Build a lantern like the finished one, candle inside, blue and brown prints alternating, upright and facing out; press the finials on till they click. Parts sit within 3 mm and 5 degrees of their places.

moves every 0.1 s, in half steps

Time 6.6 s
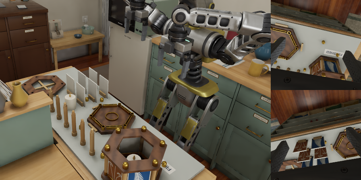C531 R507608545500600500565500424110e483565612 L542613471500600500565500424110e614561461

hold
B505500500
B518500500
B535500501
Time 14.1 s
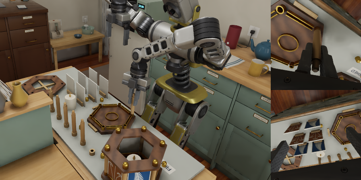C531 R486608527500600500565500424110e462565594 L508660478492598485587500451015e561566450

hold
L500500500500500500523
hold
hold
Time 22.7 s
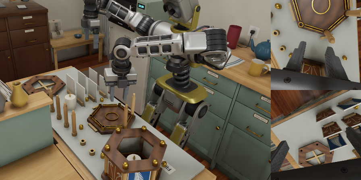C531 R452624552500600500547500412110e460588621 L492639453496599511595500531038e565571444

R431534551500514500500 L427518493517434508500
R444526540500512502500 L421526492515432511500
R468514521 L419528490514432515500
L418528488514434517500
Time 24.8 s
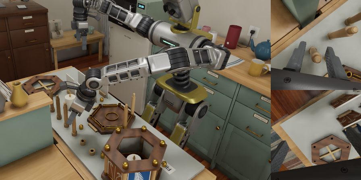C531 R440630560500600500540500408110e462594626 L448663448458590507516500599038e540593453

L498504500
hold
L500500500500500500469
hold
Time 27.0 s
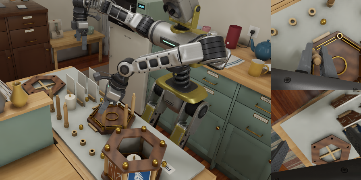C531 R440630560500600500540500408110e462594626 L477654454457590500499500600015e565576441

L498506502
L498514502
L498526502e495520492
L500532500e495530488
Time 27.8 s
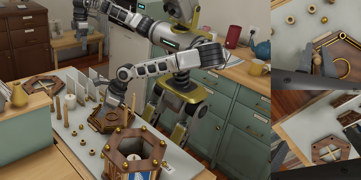C531 R440630560500600500540500408110e462594626 L476659454458591500499500600015e564581439

L500502500500498500523
hold
L500500500500500500500
hold
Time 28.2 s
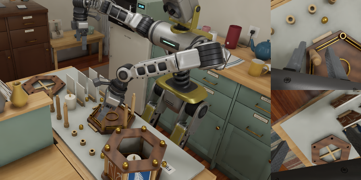C531 R440630560500600500540500408110e462594626 L476660454458591499499500600038e564581439

hold
hold
hold
hold
R499512472500496500496 L518478500500500496500
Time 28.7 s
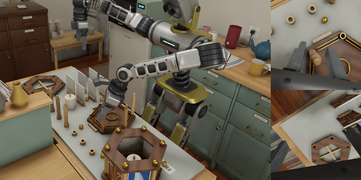C531 R440630560500600500540500408110e462594626 L476660454458591499499500600038e564581439

R498524442498492502491e482474462 L538454500499500492500
R498532418498490502500 L556434499501500490500
R497534408498488504494 L568430495501500488500
R499540404498488504500 L577434486501500488500
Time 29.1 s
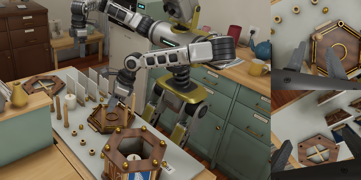C531 R440636545498600499547500411095e457589615 L487647454464593499499500600038e574574438

R498540402496488502495 L586444475501500486500
R496540400496488502500 L591460465501500486500
R496540400496488504494 L592472457501500486500e579496490
R496540400496486504500 L594482451501500486500
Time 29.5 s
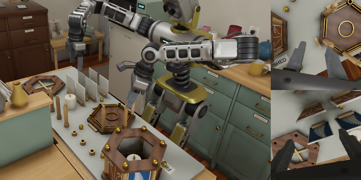C531 R439645524496600498554500416084e452587597 L506638447472596500499500600038e591572436

R496540402496486504494 L593484449501500486500
R496540402496486504500e497508406 L593486449501500486500e577530490
R497540404496488502497e503510407 L593486449501500486500e573544489
R498538416496490502500 L593486449499500486500e572544493
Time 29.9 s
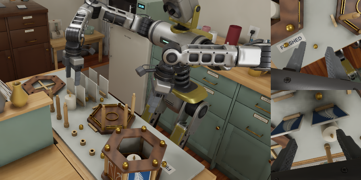C531 R439653503495600496562500422075e451588577 L526635437481598500499500600038e608578434

R500532434496492502500 L593486449499500486500e566534502
R498518464 L593486449501500486500e563528508
R499506488 L595486448501500486500
L595488448499500486500
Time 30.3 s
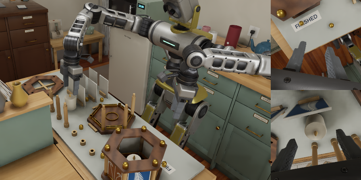C531 R439658494494600494565499424075e452591568 L545632426491600500499500600038e622585435

L593490449499500486500
L582494456501500488500
L565498465501500490500
L536500480
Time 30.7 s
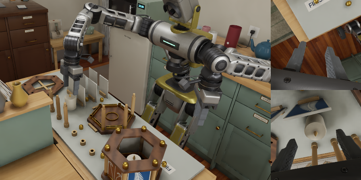C531 R439658494494600494565499424075e452591568 L563630417498600500499499600038e631592437

L513500493
hold
hold
R498518498
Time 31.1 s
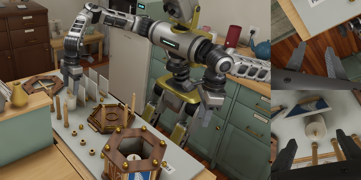C531 R439658495494600494565499424075e452591568 L564630417499600500499500600038e631593438

R496538498
R496550498502498500500
R498546496
R498538498
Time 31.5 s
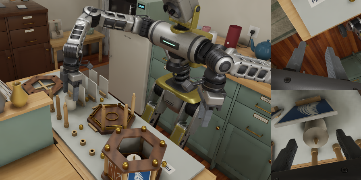C531 R438667494494600495565500424075e452595566 L564630416500600500499500600038e631593437

R498526498
R498514500
hold
hold
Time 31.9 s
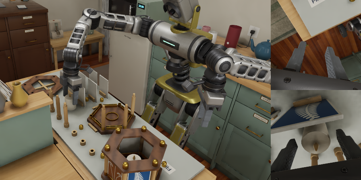C531 R438670494494600495565500424075e451597566 L564630416500600500499500600038e631593437

R502500500500500500461
hold
hold
hold
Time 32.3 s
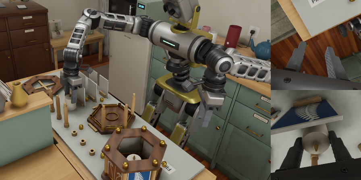C531 R438670494494600495565500424048e451597566 L564630416500600500499500600038e631593437

hold
hold
R500480500
R500456500
R500428500500498500500
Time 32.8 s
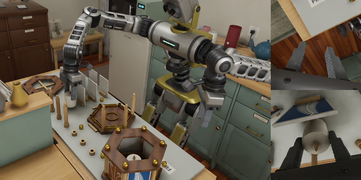C531 R438664494494600495566500424048e452595566 L564630416500600500499500600038e631593437

R500410500500496500500
R502398498500494500500
R510398495500494500500e512454503
R537418486500492500500e515456492
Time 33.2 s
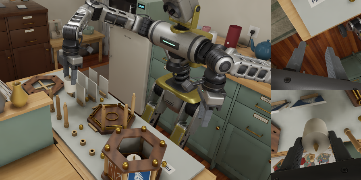C531 R440643493494600494569500427048e453587568 L564630417500600500499500600038e631593437

R564446476500492500500e516466482
R583488468500492500500e513482473
R591518465500494500500
R595536465500494500500
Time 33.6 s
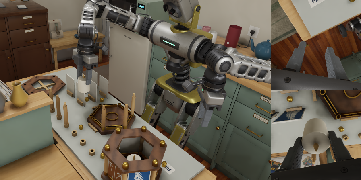C531 R458642487494600494572500431048e456582563 L564630416500600500499500600038e631593437

R595538463500494500500
R593538463500494500500
R593540465500494500500
R589546467500494498500
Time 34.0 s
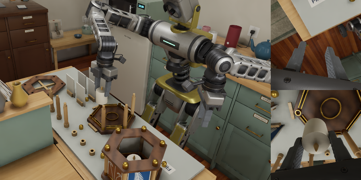C531 R478651479494600494575501434048e460584552 L564630416500600500499500600038e631593437

R579552470500494498500e525514449
R552556479
R525554490498496500500
R506534497
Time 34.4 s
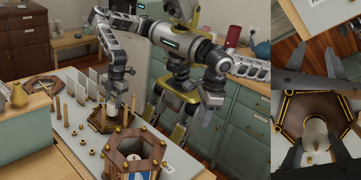C531 R487662475495600493578500437048e464588544 L564630416500600500499500600038e631593438

R500512500
hold
hold
R500504502
R498510502
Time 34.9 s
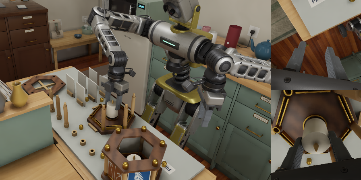C531 R487663475495600493578500437048e464589543 L564630416500600500499500600038e631593437

R498518502
R500520500
R500512500
R500504500
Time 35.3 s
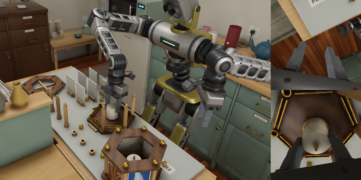C531 R487666476495600493578500437048e463590543 L564630416500600500499500600038e631593437

hold
hold
R500500500500500500527
hold
hold
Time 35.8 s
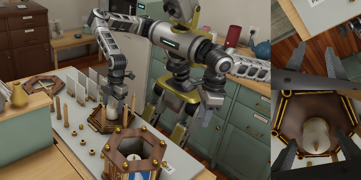C531 R487666476495600493578500437075e463590543 L564630416500600500499500600038e631593438

hold
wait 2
R492470499500508500496
R480440496498516502489
R452430501498522502500
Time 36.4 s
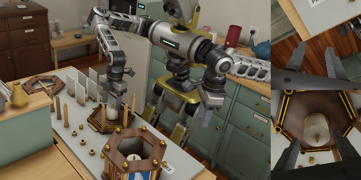C531 R485660475494600493574500433064e463587544 L564630416500600500499500600038e631593437

R425440509498524502494
R403460516498524502500
R393480519498522504495
R390492521498522504500e483500534
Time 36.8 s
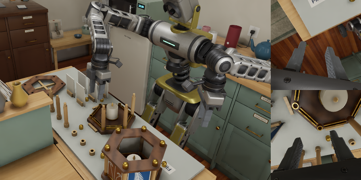C531 R466651478491599493561500421053e460585552 L564630417500600500499500600038e631593438

R390496521498520504494
R392494523498520504500
R392496523498520504495
R390496523498522504500
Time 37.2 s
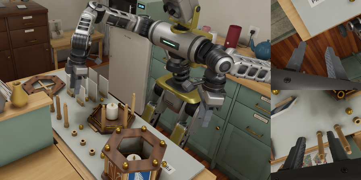C531 R443650482487599493549500413042e457587557 L564630417499600500499500600038e631593437

R392496521498522504496
R407496513498518502500
R426498505498514502500
R458498500
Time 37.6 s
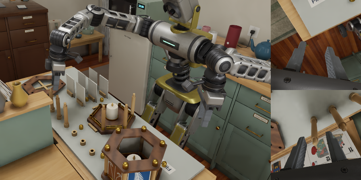C531 R423649485485599494536500407038e456590556 L564630417500600500499500600038e631593437

hold
R498498500500500502500
hold
R500504500
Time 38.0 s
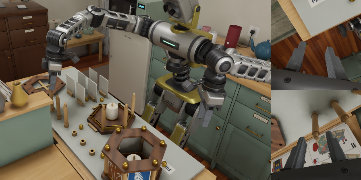C531 R421649485484599494536500407038e456591556 L564630417500600500499500600038e631593437

R496522498
R492544497
R490556497
R492558497
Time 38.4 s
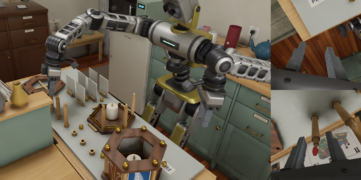C531 R419657485484599494536500407038e456595554 L564630416500600500499500600038e631593438

R494546497
R496530498
R496514498
hold
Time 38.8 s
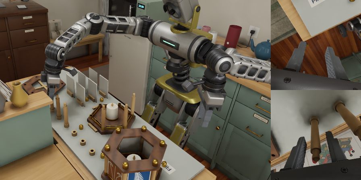C531 R418664484484598494536500407038e456599553 L564630416500600500499500600038e631593438

R500500500
R502498500500500500469
hold
hold
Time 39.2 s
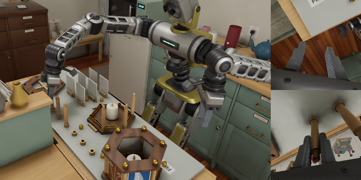C531 R418664484484598494536500407015e456599553 L564630417500600500499500600038e631593438

hold
hold
hold
R498474500
R504448502
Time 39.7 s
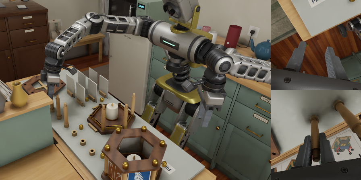C531 R418660484484598494535500407015e456598553 L564630416500600500499500600038e631593437

R533444505e498458520
R563462510e497450532
R586478514e496458537
R596488515e497468534
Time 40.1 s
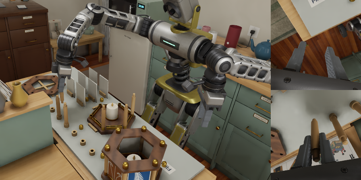C531 R432653487483598494536500407015e455589559 L564630417500600500499500600038e631593437

R600494514e501470526
R602494514
R602494514
R602494514
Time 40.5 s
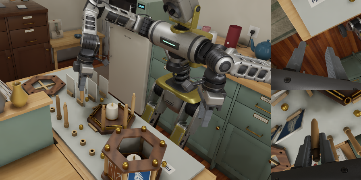C531 R454652490483598494535500406015e456583563 L564630416500600500499500600038e631593437

R602494514
R602494514
R600494514
R600496516
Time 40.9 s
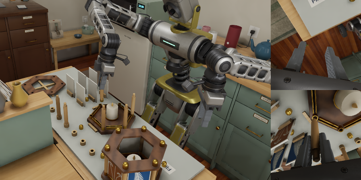C531 R475650493483598494535500407015e458578562 L564630417500600500499500600038e631593437

R600494514e524472474
R596498515
R569516509
R539532506
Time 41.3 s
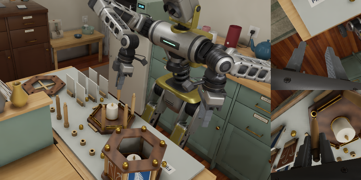C531 R492652496483598494535500407015e463574556 L564630416499600500499500600038e631593437

R514526503
hold
hold
hold
R498504498
